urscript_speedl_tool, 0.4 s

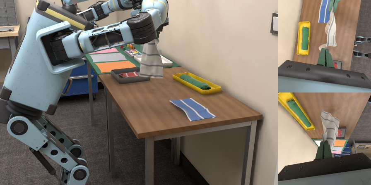R 83 281 1637, 3 80 60, -92 25 -29, 2. L 39 275 1780, 29 90 -33, -94 22 -24, 2. Base. Camera 1381, 0 34 94, 100 1 0

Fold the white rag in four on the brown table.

speedl(in_tool([0.007, -0.011, -0.005, 0.00, 0.08, 0.00]), a=5) # right
rq_move(254) # right
speedl(in_tool([0.004, -0.007, 0.009, 0.02, 0.00, -0.13]), a=5) # left
rq_move(255) # left
set_base([0.000, 0.000, 0.000])
